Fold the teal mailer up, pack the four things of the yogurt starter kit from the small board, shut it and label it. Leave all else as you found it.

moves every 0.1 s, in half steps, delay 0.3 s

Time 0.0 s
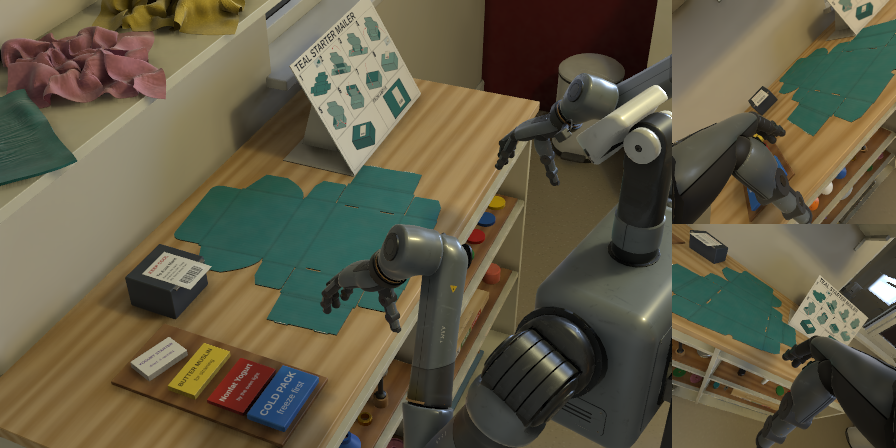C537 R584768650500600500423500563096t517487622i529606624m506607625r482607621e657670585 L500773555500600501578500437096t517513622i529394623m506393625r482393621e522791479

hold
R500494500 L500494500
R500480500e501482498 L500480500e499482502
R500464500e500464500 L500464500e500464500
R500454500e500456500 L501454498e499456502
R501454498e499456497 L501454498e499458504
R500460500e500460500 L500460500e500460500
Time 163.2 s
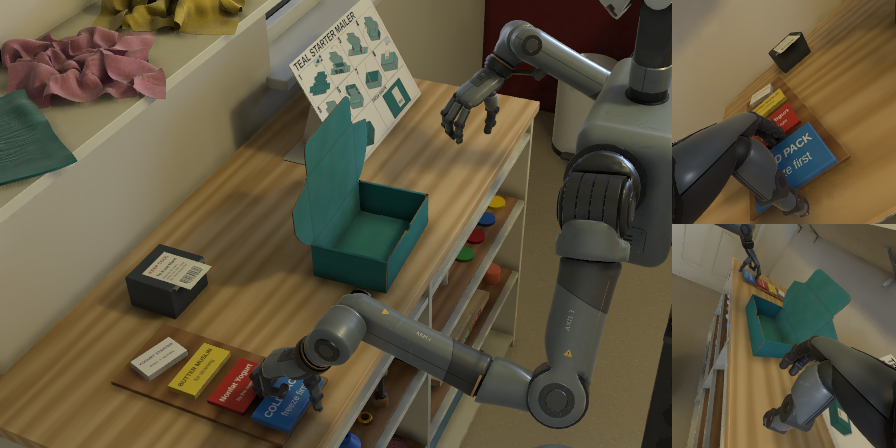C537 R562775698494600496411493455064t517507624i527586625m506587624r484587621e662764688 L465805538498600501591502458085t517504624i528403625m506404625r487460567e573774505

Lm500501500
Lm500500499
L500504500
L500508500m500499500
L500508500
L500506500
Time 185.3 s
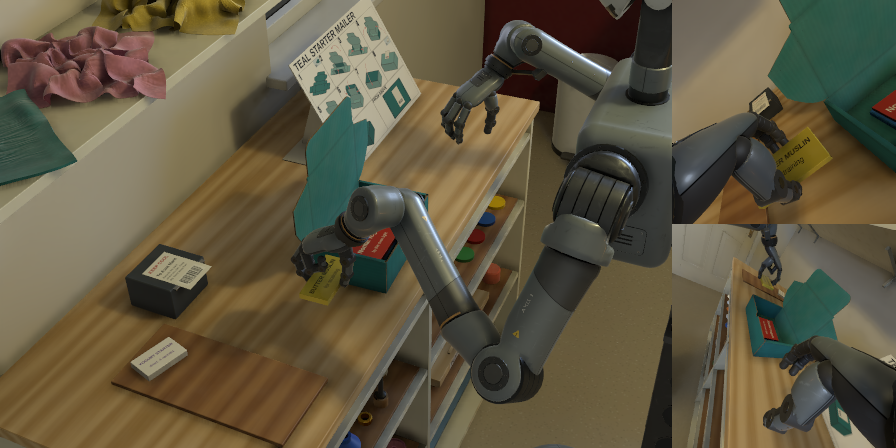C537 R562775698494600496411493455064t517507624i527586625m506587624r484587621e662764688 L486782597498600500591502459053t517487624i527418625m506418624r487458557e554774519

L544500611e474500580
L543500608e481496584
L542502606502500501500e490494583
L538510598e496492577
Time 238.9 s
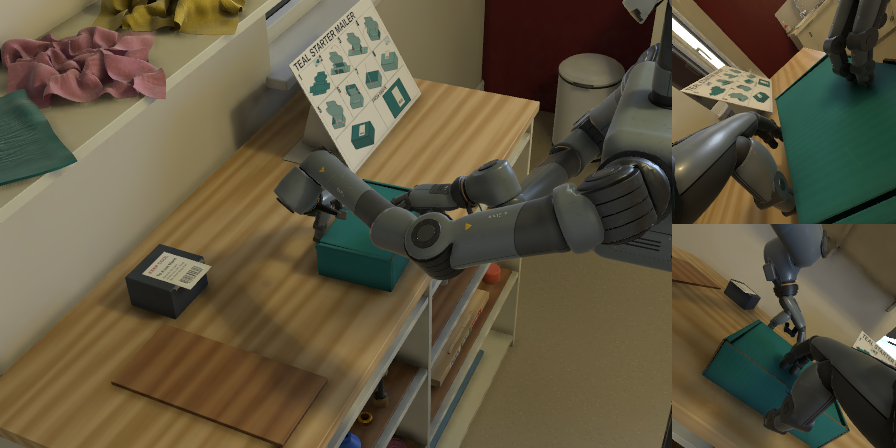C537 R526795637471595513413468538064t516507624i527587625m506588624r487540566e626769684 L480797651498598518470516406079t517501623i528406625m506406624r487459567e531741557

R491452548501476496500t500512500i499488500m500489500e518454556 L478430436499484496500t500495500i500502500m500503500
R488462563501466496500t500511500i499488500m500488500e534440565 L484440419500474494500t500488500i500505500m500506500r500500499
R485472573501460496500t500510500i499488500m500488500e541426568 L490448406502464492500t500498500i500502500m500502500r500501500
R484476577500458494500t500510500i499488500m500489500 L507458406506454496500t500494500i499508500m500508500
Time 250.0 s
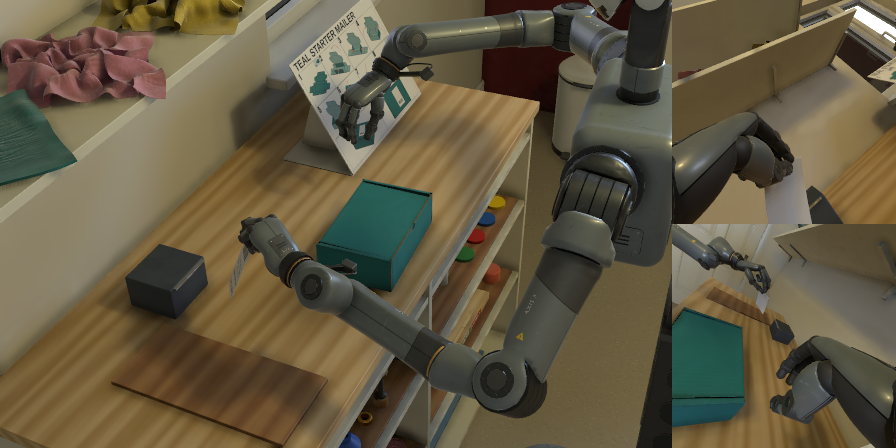C537 R500771689486596475419474448032t517523624i526571625m506571624r487540567e614724716 L453762598445556562537583458000t516457622i524447624m506446623r487458558e555766502

R491496462471510499500 L556488554502500501500
R493496462471510499500 L558490556
R493496462470508501500 L559490557
R492494460468508500500 L562488556e523524535
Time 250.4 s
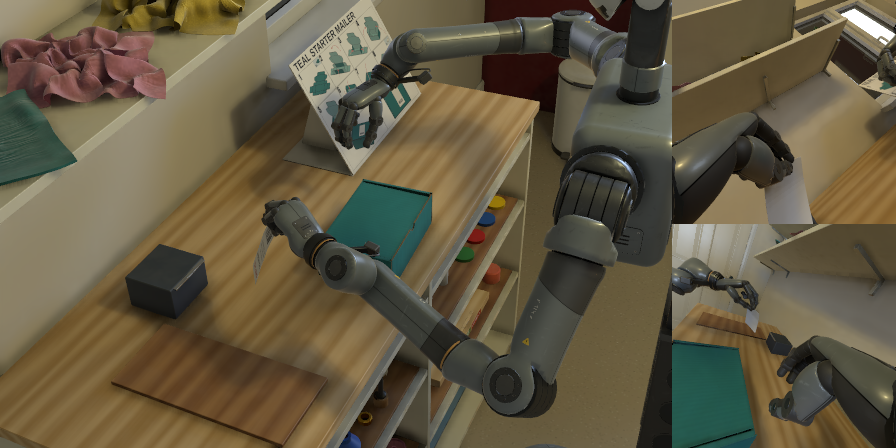C537 R499769681484590459416466458033t516522624i526571625m506571624r487540567e614729715 L463760608445556562537583458000t516457622i524447624m506446623r487458558e560772508

R494496460469508498500 L562488556
R494496460471508499500e502520494 L560488555t501497499m500501500
R493498462471510499500e502520494 L556488554t501498499
R493498462471510499500e503528490 L553490551
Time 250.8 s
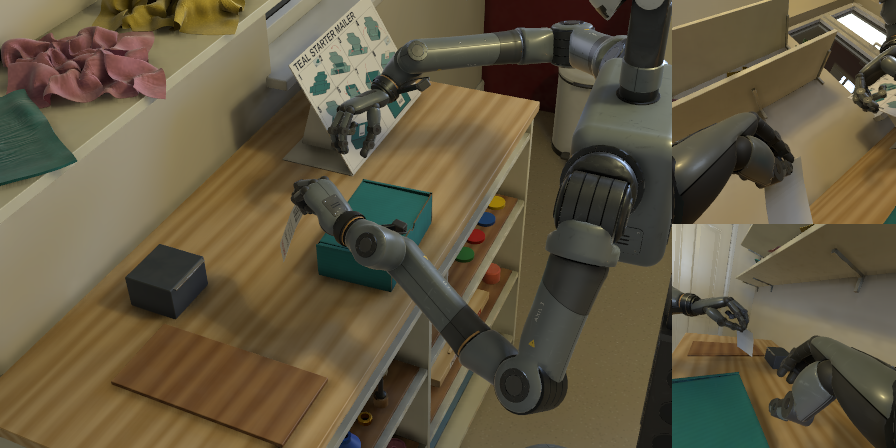C537 R497768672481578440413459473033t516522624i526571625m506571624r487540567e614734713 L476759620445556562537583458000t516458622i524447624m506446623r487458558e566778516

R493498464472508502500e502530488 L552490548
R495496465473508500500 L547490543
R495498465475508498500 L540492538
R494498467477506501500 L534494532
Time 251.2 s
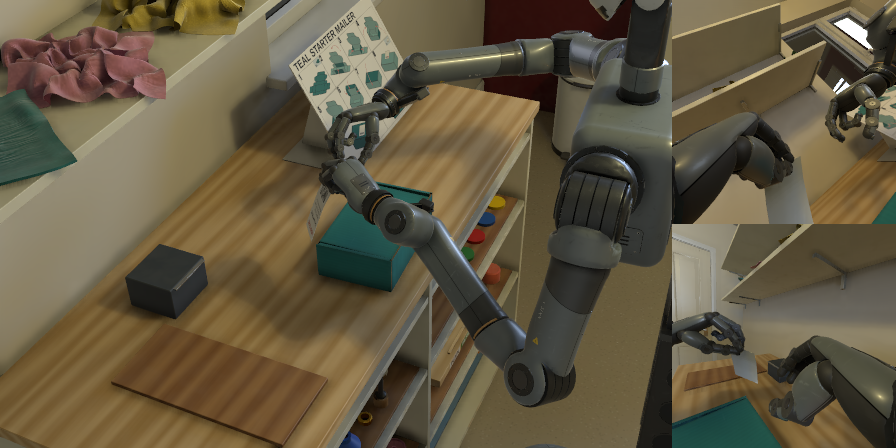C537 R495767663477564426411455489033t516522624i526571625m506571624r487540567e615739711 L488757632445556562537583458000t516458622i524447624m506447623r487458558e572783526

R496498473481506500500 L527494526
R499498485489504501500 L517496514
R500500494 L505500504
R499500497498500499500
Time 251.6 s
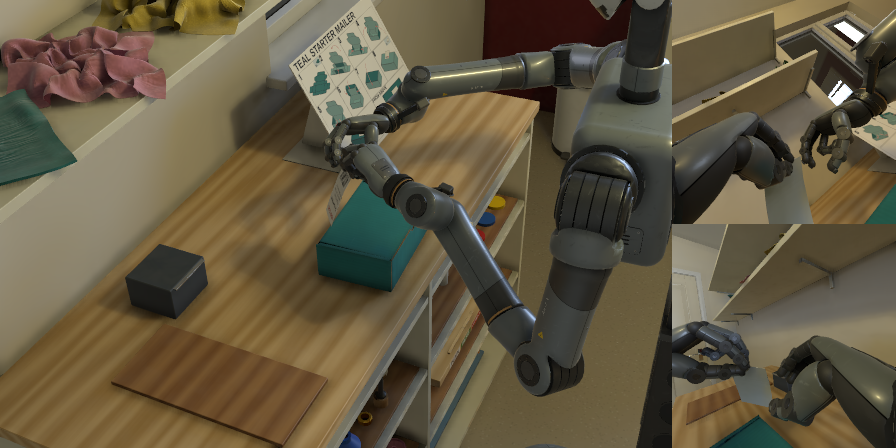C537 R494765655472548417411455503033t516522624i526571625m506571624r487540567e615745709 L497755641445556562537583458000t516458622i524448624m506447623r487458558e576785533

hold
R500500500
R500500500500496500500t500504500i500497500m500498500
R493502496503484497500t500503500i500498500m500499500
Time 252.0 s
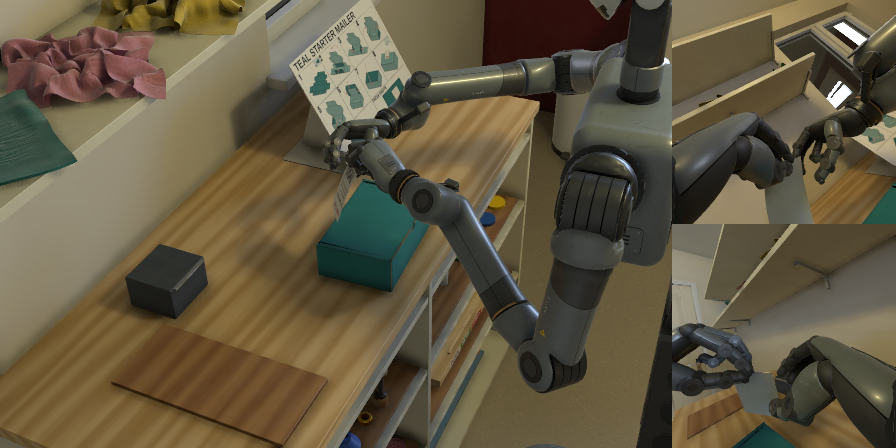C537 R493765654472546416411455505033t516522624i526571625m506571624r487540567e615746709 L498755641445556562537583458000t516458622i524448624m506447623r487458558e577785533

R485504489506474496500t501507499i500496499m500497499r500500498
R486510479503480497500t500504500i500495500m500496500r500500499
R491516470t500504500m500493500r500500501 L498500499
R495516471i500496500m500496500r500500501
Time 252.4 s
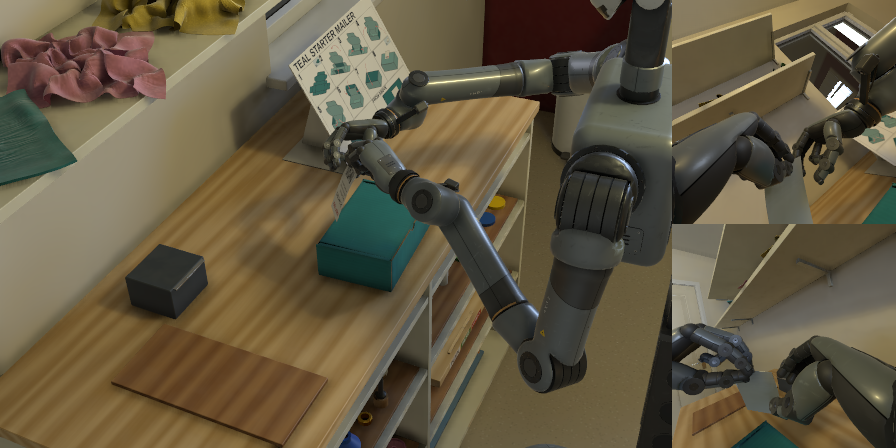C537 R492766653482548414410456494027t517526623i525569625m506570624r487540566e609747707 L498755641445556562537583458000t516458622i524448624m506447623r487458558e577785533

R498512474t500503500i499495500m500496500
R500510481t500504500i500495500m500496500
R498508487t500504500i500495500
R498506493t500504500i499495500m500496500
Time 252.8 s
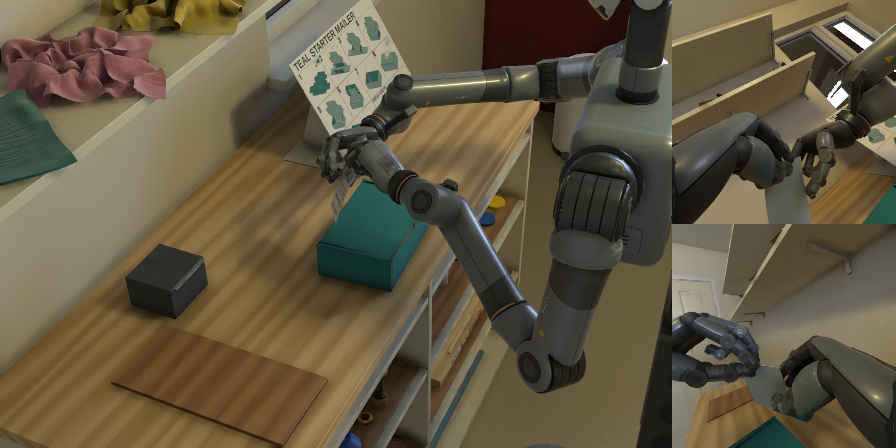C537 R491769646485548414410457491017t517530623i525563625m506564624r487540567e606749704 L498755641445556562537583458000t516458622i524448624m506447623r487458558e576785533

Rt500504500i499495500m500496500
Rt500504500i499494500m500496500
Rt500504500i500495500m500496500
Rt500504500m500496500
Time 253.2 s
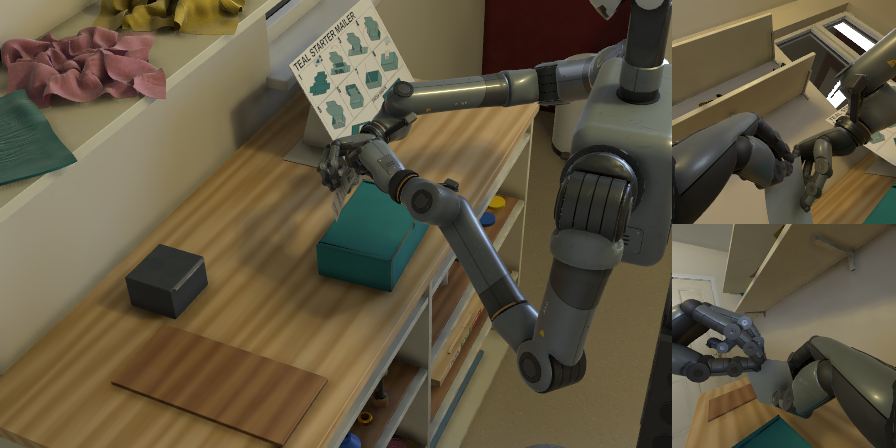C537 R491770645485548414410457491008t517534623i524557625m506559624r487540567e606749704 L498755641445556562537583458000t516458622i524448624m506447623r487458558e576785533

Rt500504500m500495500
Rt500501500i500497499m500500499
Rt500506498i500494498m500499499r500500499
Rt501510496i499492497m500497498r500500497 Lt501498500i500502500
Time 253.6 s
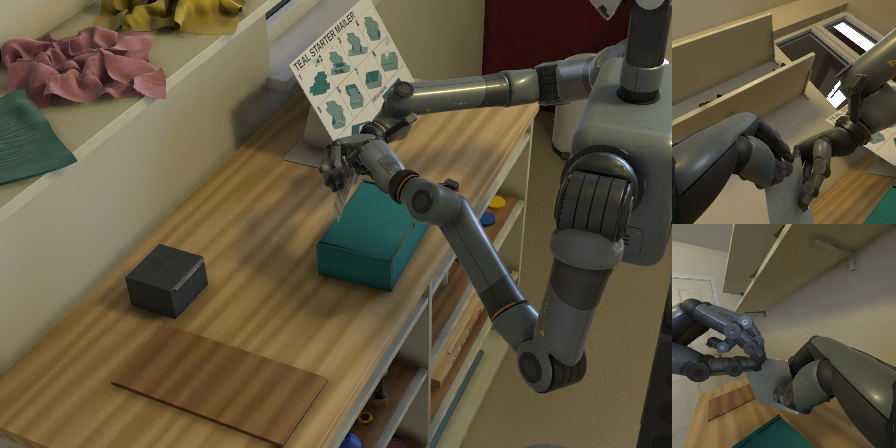C537 R491770645485548414410457491000t517538624i524553625m506554625r487540567e606749704 L498755641445556562537583458000t516458622i524448624m506447623r487458558e576785533

Rt501513495i499492497m500495498 Lt500499500i500501500
Rr500500497 Lt500501500i500499500m500499500
Ri499492497m500495498r500500497 Lt500502500m500498500
Rt502512496r500500497 Lt500503500i500498500m500497500
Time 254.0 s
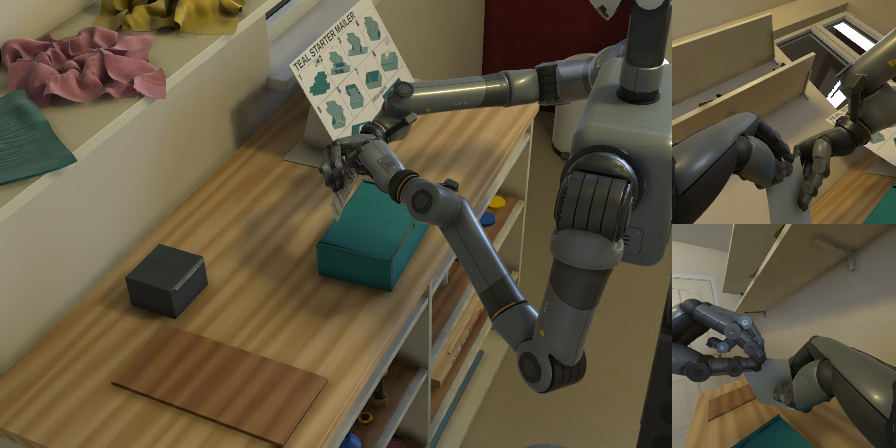C537 R491770645485548414410457491000t517539623i524552625m506554624r487540565e606749704 L498755641445556562537583458000t516458622i524447625m506447623r487458558e576785533

Rm500496498r500500497 Lt500503500i500497500m500497500
Ri499492497r500500497 Lt500507501i501493500m500494501r500500501
Lt501515501i501488500m500490501r500501504
Rr500501498 Lt501518501r500502506
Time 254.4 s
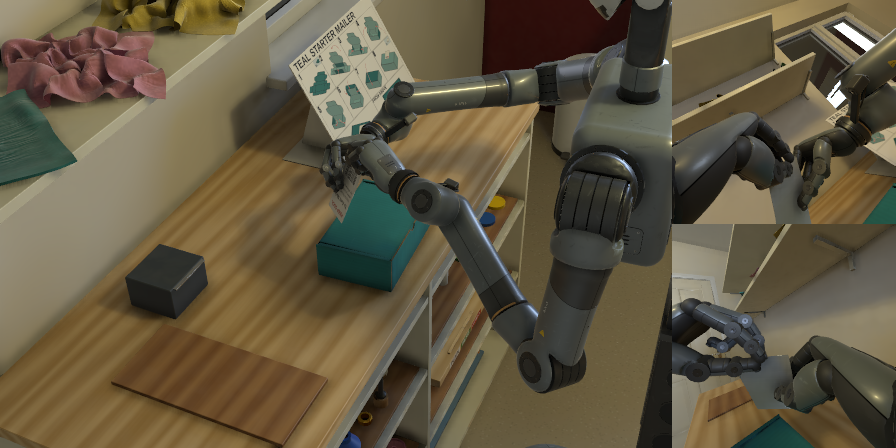C537 R491771645485548414410457491000t516540623i524551625m506553624r487540561e606749704 L498755641445556562537583458000t516459622i524446624m506444623r487458558e576785533

Lt501517501m500494501r500501505
Lt501512500r500501504
Rr500501499 Lt500507500m500499500
L500498500
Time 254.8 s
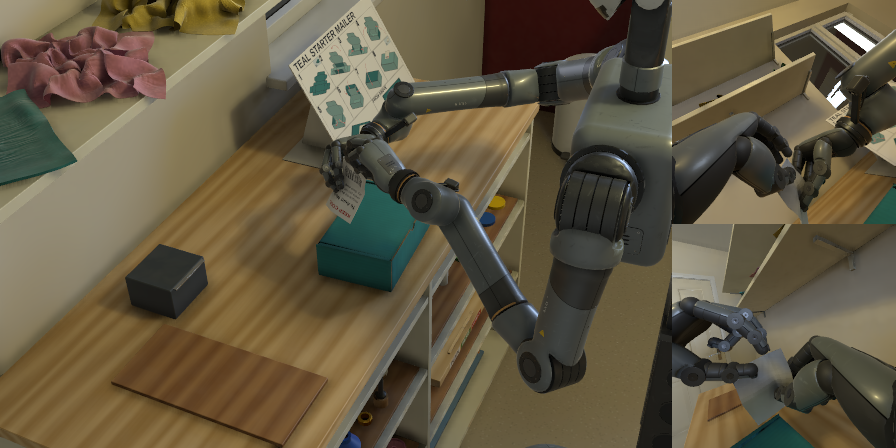C537 R491771645485548414410457491000t516539623i524551625m506553624r487541558e606749704 L498755641445556562537583458025t517476623i525434624m506434624r487460564e576785533

L505490504t500499501
L511480506t500494500i500502499m500502499
R501500503502502501500e502490507 L515472507503498499500t500489499i500504499m500504499r500499498
R504502506502506501500 L521470507504494495500t500486498i500505499m500506499r500500497e494502513
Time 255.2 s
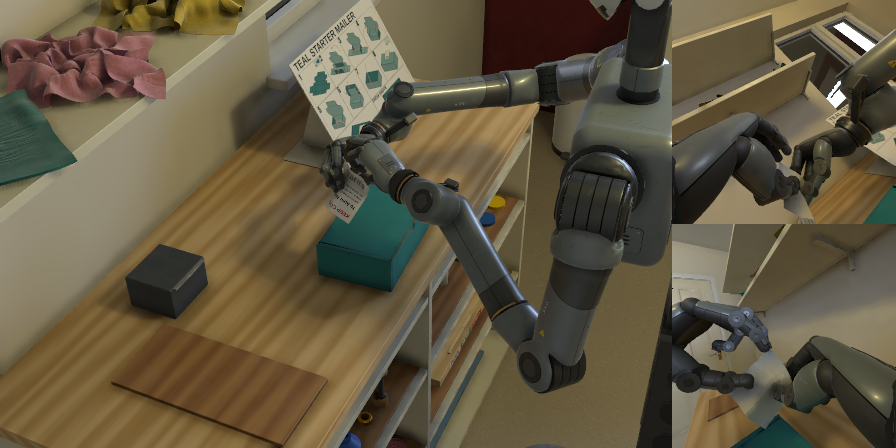C537 R491770645485548414410457491000t516539623i524551625m506553624r487542557e606749704 L498754641445556562537583458032t517481623i525433624m506433624r487460566e576785533

R513502511504512506500 L525480506504490489500i500504499m500504499r500500497e500502515
R524506518508520509500t503513495r500501499 L528492503504486480500t500504501i500496501m500496501r500500502e513502519
R534508524508528513500 L533506502506484475500t499507502e525504519
R543512529512536516500 L535520503509484471500r500500503e527504513
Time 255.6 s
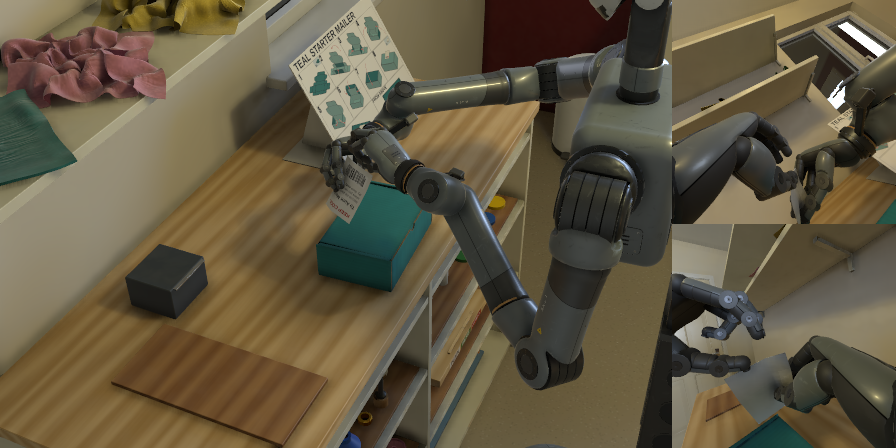C537 R492771646480550416411455495000t516539623i524551625m506553624r487542557e609748706 L502749643445558561543582461012t517467622i525438623m506438623r487460563e576785536

R547512532513540519500 L533528502509488473500e520502504
R548510532513542519500 L530532503506494475500e506500494
R545512529511540518500 L527530507506502481500e492498480
R540510526512534516500 L523524507506508487500e482496471
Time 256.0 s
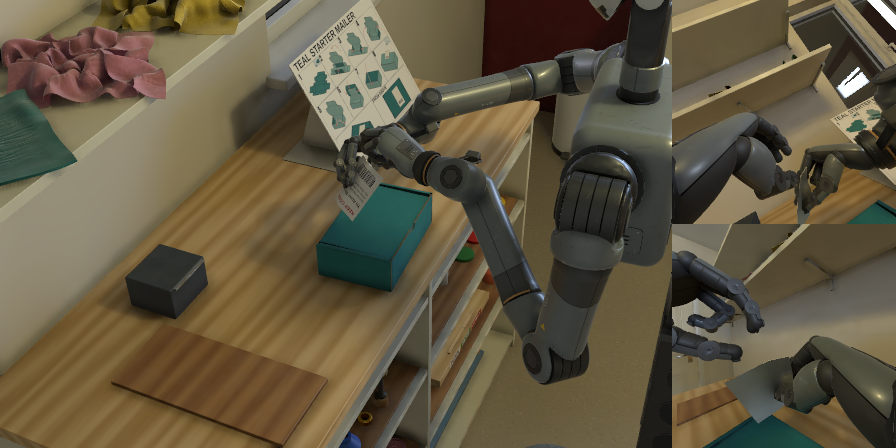C537 R500773653454553429418445513000t516540623i524551625m506553624r486543556e624743711 L510753644451565559562573471024t516474624i525433624m506433624r487460567e581786539

R530508518509524511500 L517518506504508493500e485496476
R517506512504516506500 L511510504501506496500e494498486
R508504507501508503500 L506504502500504500500e500500494
hold
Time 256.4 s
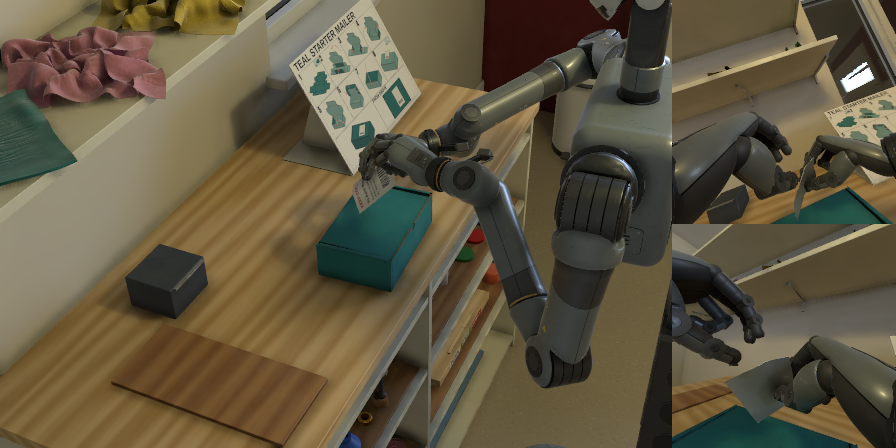C537 R507775659433552447429435526000t516540623i524551625m506553624r486543556e633738713 L515758645460567563569567472025t516474624i525433624m506433624r487460567e579785534

hold
hold
hold
L506506502514484494500i500499500m500499500e528504511
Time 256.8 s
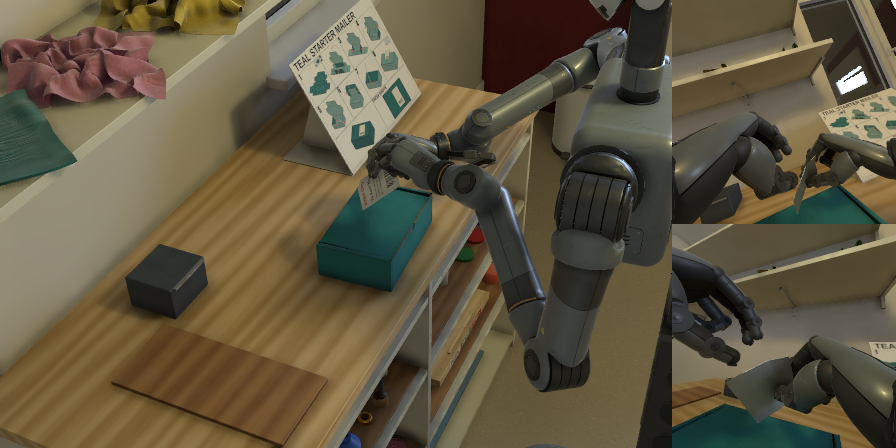C537 R509776660429551451431433529000t516540623i524551625m506553624r486543556e635738713 L516759646462567564568567471025t516474624i525433624m506433624r487460567e579785533

L515512505528466490500e548506522
L524516510535456488500e538504527
L524516512540454488500e509502530
L515516511535462490500e486500529
L505514512523472495500e475498526
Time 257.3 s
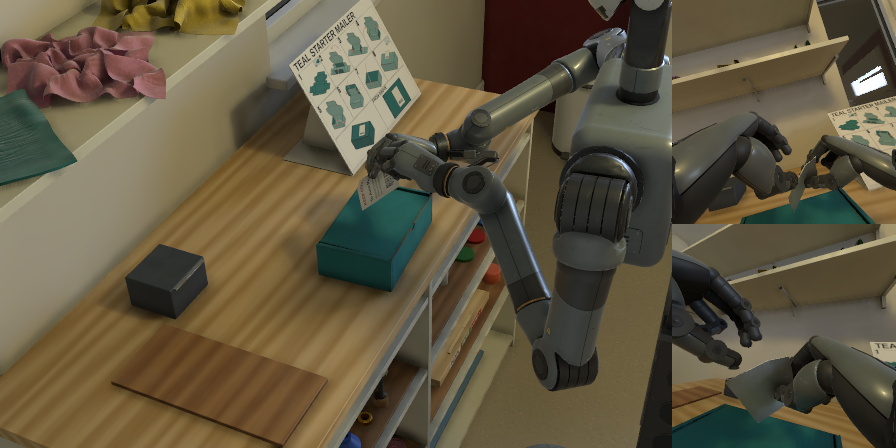C537 R509775660429551451431433529000t516540623i524551625m506553624r486543556e634738713 L518761646452558565576565498025t516474624i525432624m506432624r487460567e585786537

Rt504512496i499492497m500497499 L492516512511486497500e465496518
L486518512e456496507
L484518512e458496501
L484516510e468496502
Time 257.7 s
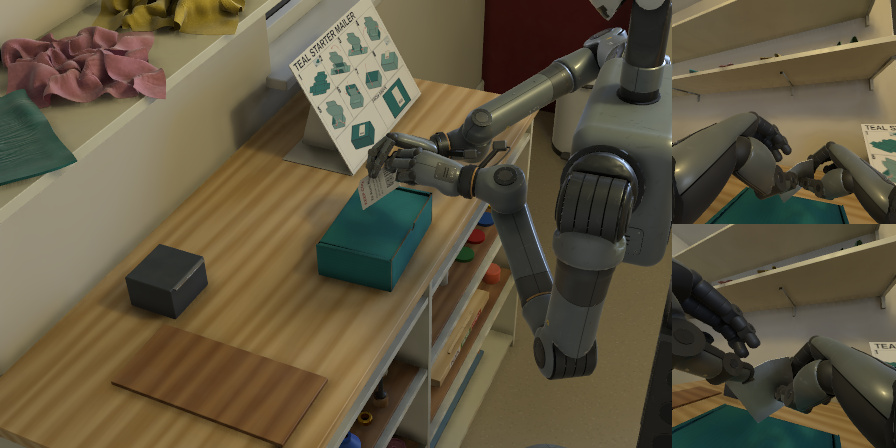C537 R509775660429551451431433529000t517540623i524551625m506553624r486543556e635738713 L519764649440549564576559527025t516474624i525432624m506432624r487460567e581786542

L489512507e482496503
L494506504t500496500i500502500m500502500
L497502503t500494500i500504500m500505500
Li500504500
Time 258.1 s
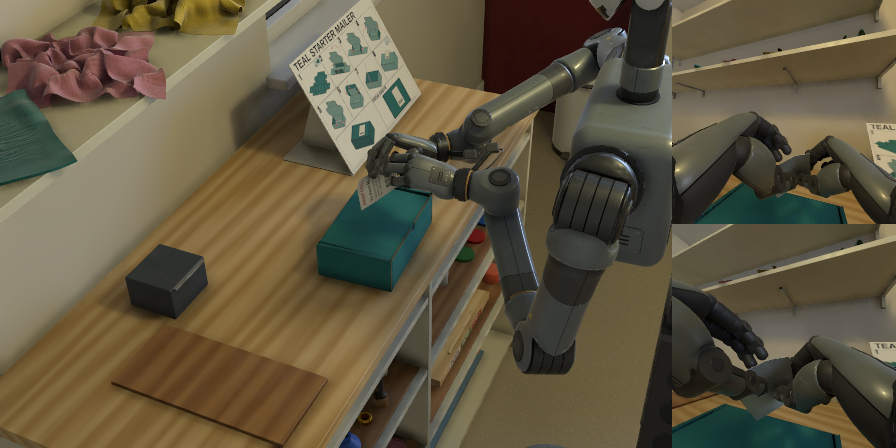C537 R508776660429551451431433529000t517539623i524551625m506553624r486543556e635738713 L516768651440549564576559527025t516474624i525432624m506432624r487460567e574785542

Lt500495500i500504500m500505500
Lt500495500i500504500m500505500
Lt500495500i500504500m500505500
Lt500495500i500505500m500505500
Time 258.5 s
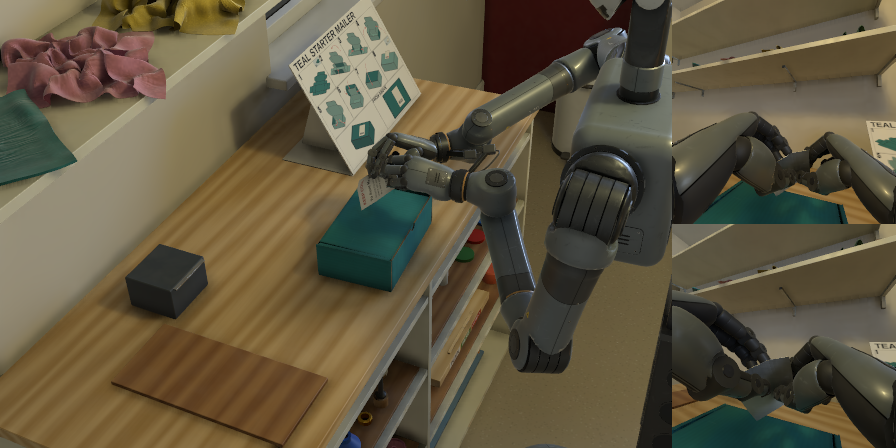C537 R509775660429551451431433529000t517539623i524551625m506553624r486543556e635738713 L515768652440549564576559526016t516469624i525436624m506437624r487460567e573785543

Lt500495500i500505500m500505500
Lt500495500i500505500m500505500
Lt500496500i500505500m500505500
Lm500501500
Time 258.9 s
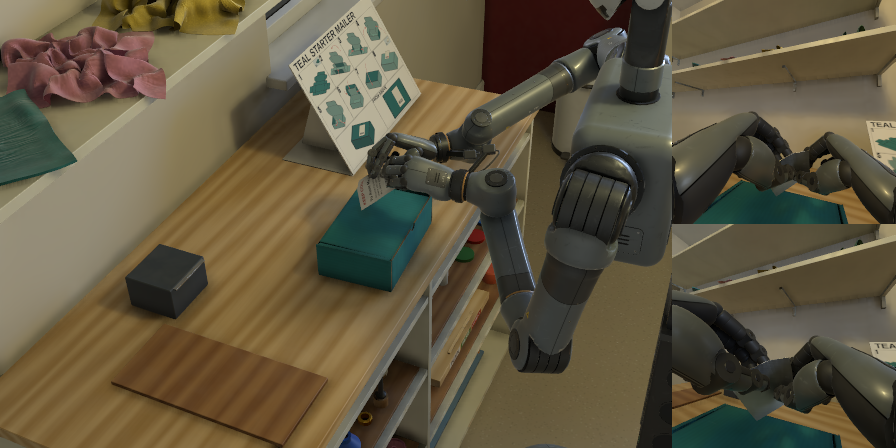C537 R509776660429551451431433529000t517539623i524551625m506553624r486543556e635738713 L515768652440549564576559526004t516463624i525441625m506443625r487460567e573785543

Lt501494498i500502499m500502499r500500499
Lt502489496i500503498m500504497r500500497
Lt502486494i500505497m500506496
Lr500500497
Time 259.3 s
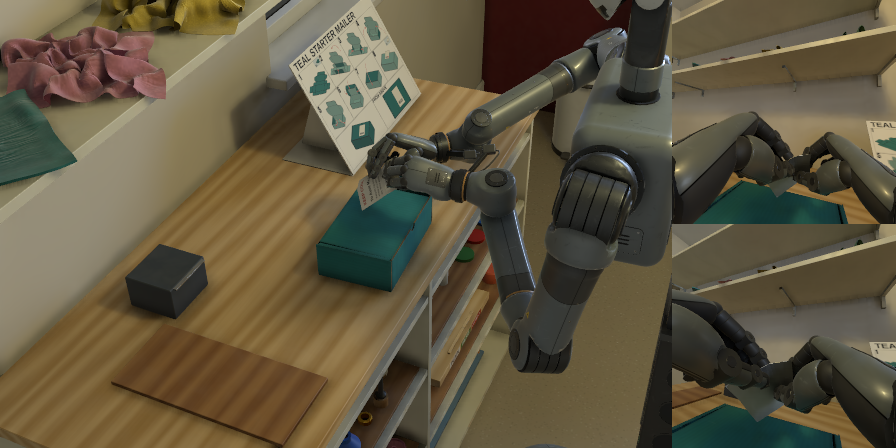C537 R509776660429551451431433529000t517539623i524551625m506553624r486543556e635738713 L515768652440549564576559526000t516461624i524445625m506446625r487460567e573785543

R500498500 L500498500i499508497m500507497r500500497
R500490500 L501490498t501488496r500500497e491498501
R498482499 L501484498r500500497e482498503
R498480499 L500480500e480496504
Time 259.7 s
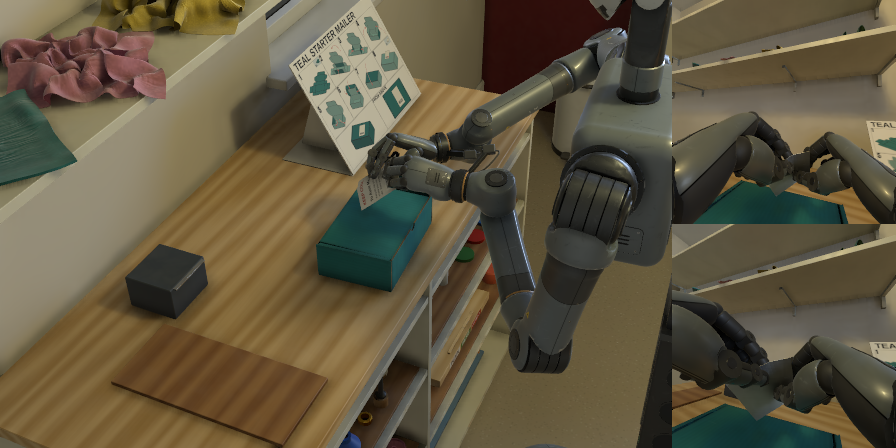C537 R509775660430551451431433529000t517539623i524551625m506553624r486543556e635738713 L515768652440549564576559526000t517458623i524444624m506446624r487460562e573785543

R499482497t502510497i500494498m500497499 L500480500i499507498m500506497r500499497e482496505
R500488500t501503499i500498499m500499499 Le489496503
Rt500499500i500501500m500501500 L502496501
Rt500499500i500502500 Lr500499499
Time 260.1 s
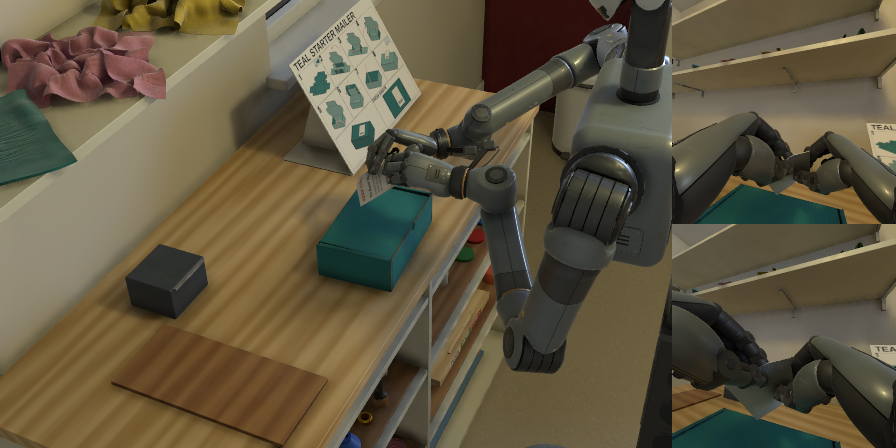C537 R508771660429551451432433529000t517539623i524551625m506553624r486543556e634734714 L515764652440549564576559526000t516458623i524445624m506447624r487460559e569784543

Rt500498500i500503500m500502500
Rt500498500i500503500m500503500
Rt501494500i501507500m500506500r500499502
Rt501488500i501513500m500510500r500499505
